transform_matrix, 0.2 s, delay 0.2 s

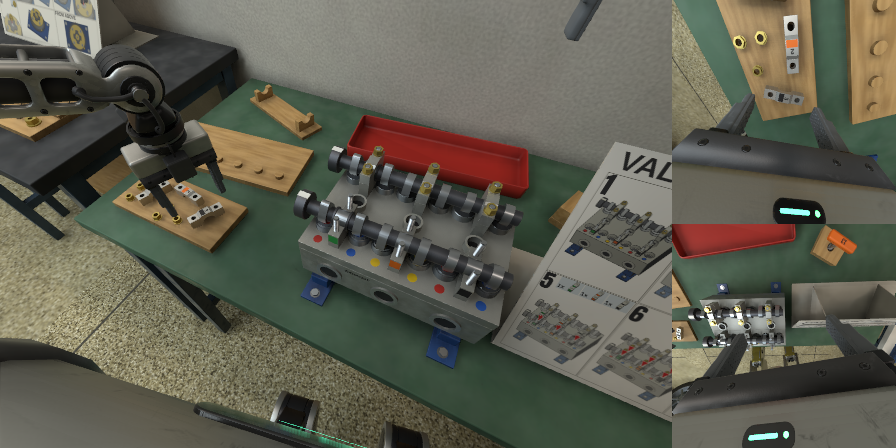R 468 -178 359, 0 0 -100, 0 -100 0, 110. L 392 343 76, 1 0 -100, 79 -61 1, 78. Base. Head 14 53. Camera 111 18 470, 58 15 -80, 25 -97 0
right matrix: 1.000 0.000 0.001 0.468 0.000 -1.000 0.000 -0.178 0.001 0.000 -1.000 0.359; gripper: 0.110
left matrix: 0.611 0.792 0.006 0.392 0.792 -0.611 -0.002 0.343 0.002 0.005 -1.000 0.076; gripper: 0.078
base: 0.000 0.000 0.000
head: 0.252 0.931

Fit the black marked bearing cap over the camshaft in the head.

right matrix: 1.000 0.000 0.000 0.468 0.000 -1.000 0.000 -0.178 0.000 0.000 -1.000 0.359
left matrix: 0.611 0.792 0.007 0.392 0.792 -0.611 -0.001 0.343 0.003 0.006 -1.000 0.058
